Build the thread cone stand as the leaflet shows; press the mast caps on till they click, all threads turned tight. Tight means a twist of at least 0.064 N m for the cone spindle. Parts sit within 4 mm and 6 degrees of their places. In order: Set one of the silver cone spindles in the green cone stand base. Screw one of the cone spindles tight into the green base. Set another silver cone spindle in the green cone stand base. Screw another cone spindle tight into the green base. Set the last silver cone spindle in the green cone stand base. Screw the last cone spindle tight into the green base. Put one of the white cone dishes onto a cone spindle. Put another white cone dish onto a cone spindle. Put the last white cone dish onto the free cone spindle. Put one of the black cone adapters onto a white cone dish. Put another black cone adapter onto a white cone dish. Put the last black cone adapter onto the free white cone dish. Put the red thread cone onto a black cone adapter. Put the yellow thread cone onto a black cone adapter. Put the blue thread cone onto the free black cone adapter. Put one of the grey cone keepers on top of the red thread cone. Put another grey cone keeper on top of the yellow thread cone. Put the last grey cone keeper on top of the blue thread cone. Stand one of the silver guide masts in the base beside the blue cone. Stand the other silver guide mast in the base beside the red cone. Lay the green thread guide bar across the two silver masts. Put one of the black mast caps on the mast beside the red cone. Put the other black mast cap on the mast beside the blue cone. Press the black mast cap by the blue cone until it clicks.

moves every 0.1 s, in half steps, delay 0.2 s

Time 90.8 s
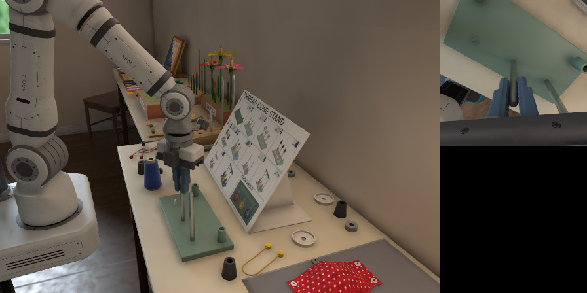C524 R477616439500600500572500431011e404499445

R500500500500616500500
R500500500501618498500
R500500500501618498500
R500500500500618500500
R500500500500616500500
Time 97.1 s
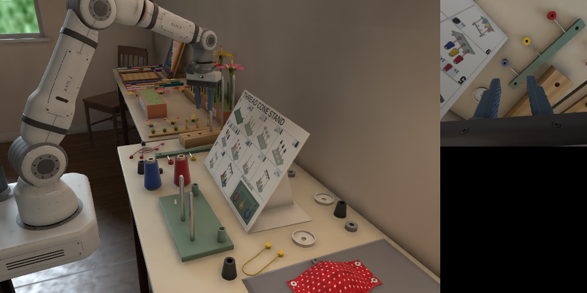C524 R489594549500600500406500535034e425514486

R514518625
R514524615
R511528594
R506528562
R504526534
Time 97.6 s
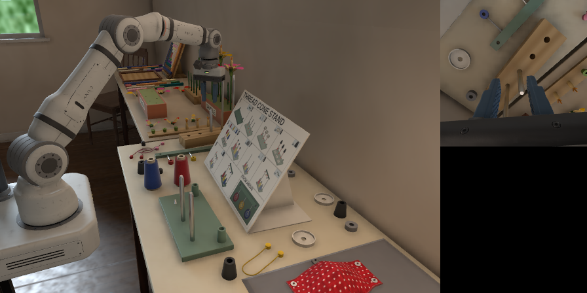C524 R492598577500600499406500535034e434534507

R502514511
R501506503
hold
hold
hold
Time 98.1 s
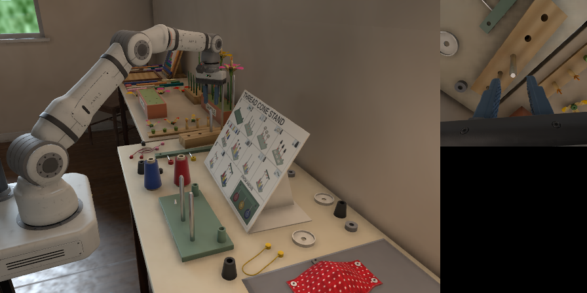C524 R493603583500600500406500535034e435539511

hold
R500516500
R501534498
R499556497
R499564497
R499560497
R501546498
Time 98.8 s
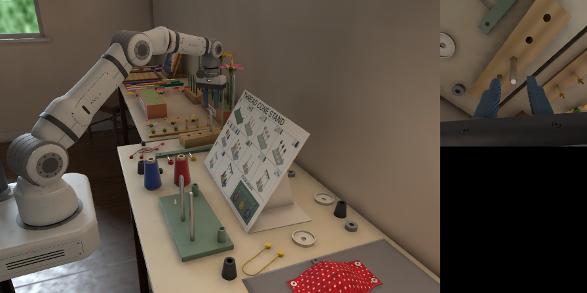C524 R493611583500600500406500535034e436540511

R501526498
hold
hold
R498498499502500501473
hold
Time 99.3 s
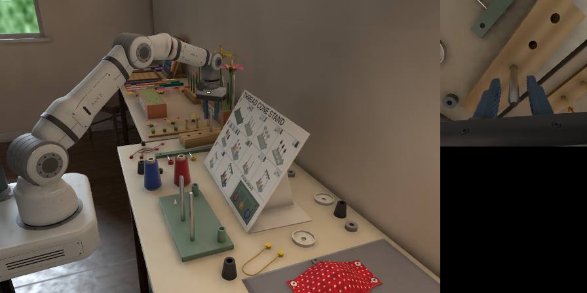C524 R493619583500600500406500535034e436541512

R500498500500500500500
hold
hold
hold
hold
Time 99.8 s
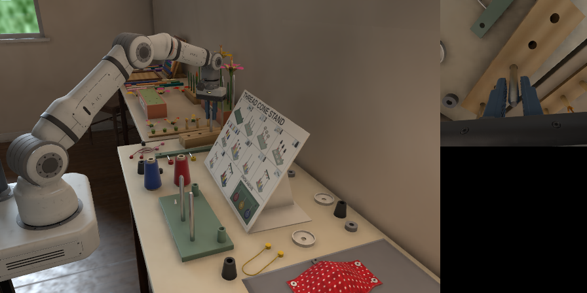C524 R493619583500600500406500535011e436541512

hold
R500500500500500500496
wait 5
R500484500
R500466500
R500446500
R499436497500498500500
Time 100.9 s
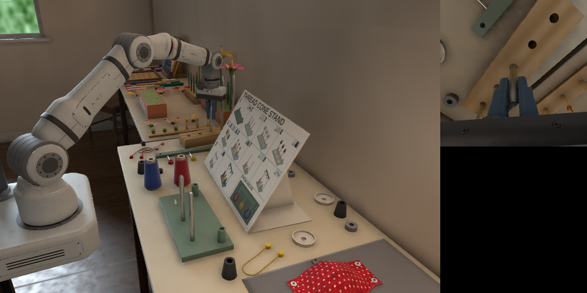C524 R493616583500600500406500535011e436540511

R501424492500488500500
R502416479500474500500
R504418450500460500500
R505428420500446500500
R503444398500436500500
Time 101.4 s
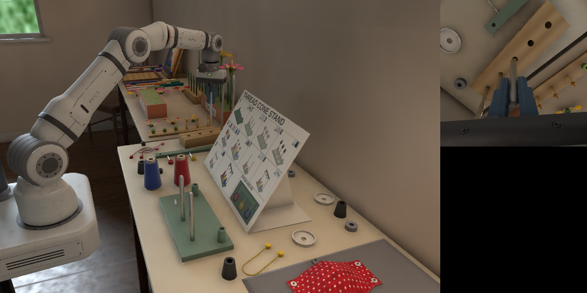C524 R493597579500600500402500519011e434534507

R499460390500432500500
R495474391498428499500
R493482390498424499500
R492490392497422501500
R491494394499420502500
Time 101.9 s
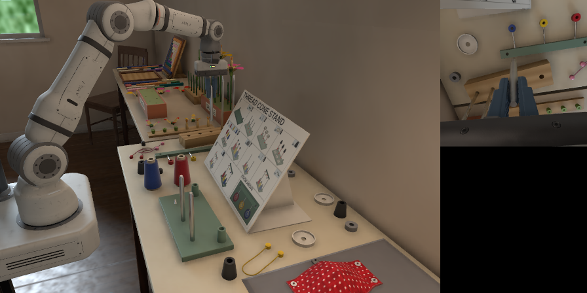C524 R493588552501600500409501459011e427516487

R488498397500418500500
R486498398500418500500
R483500399498418499500
R484504402498420499500
R482506401498420499500
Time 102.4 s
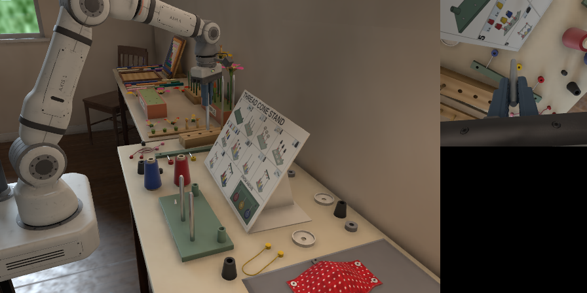C524 R490587525500600501457501410011e418506471

R480506402497420501500
R477508403499420502500
R475510403500420500500
R473512402500422500500
R472514401498426499500
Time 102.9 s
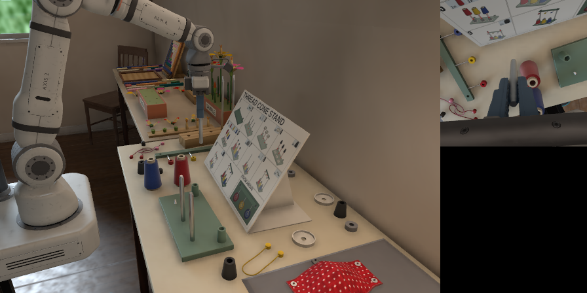C524 R484590500500600501525501403011e407501458

R470516400498428499500
R468518400498430499500
R463520400500434500500
R463526402500438500500
R464530411498448499500
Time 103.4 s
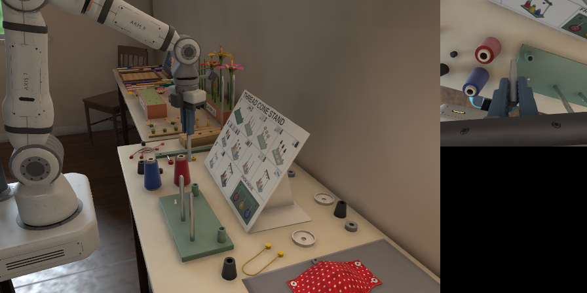C524 R476594475500600501577500436011e395498450

R467534425498458499500
R477532453497472501500
R489528474497484501500
R495516492498492499500
hold
